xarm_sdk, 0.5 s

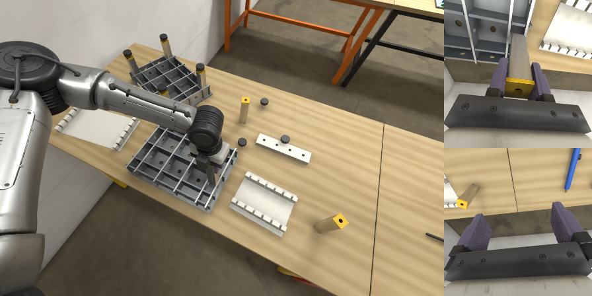R 480 -450 310, 0 0 -100, 0 -100 0, 94. L 434 150 180, -5 -5 -100, -5 -100 5, 32. Base. Head 23 60. Camera 221 26 704, 46 19 -87, 39 -92 0
right.set_servo_cartesian([480.0, -449.8, 310.2, -180.0, 0.0, 0.1])
right.set_gripper_position(850)
left.set_servo_cartesian([434.0, 149.6, 179.8, 177.0, 2.7, -2.9])
left.set_gripper_position(287)
base.move(0.0, 0.0, 0.0)
head.move(23.0, 60.2)

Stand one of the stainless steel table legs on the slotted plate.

right.set_servo_cartesian([480.2, -449.8, 310.2, -180.0, 0.0, 0.1])
left.set_servo_cartesian([369.5, 156.0, 180.7, 176.0, 3.6, -3.2])
left.set_gripper_position(1)
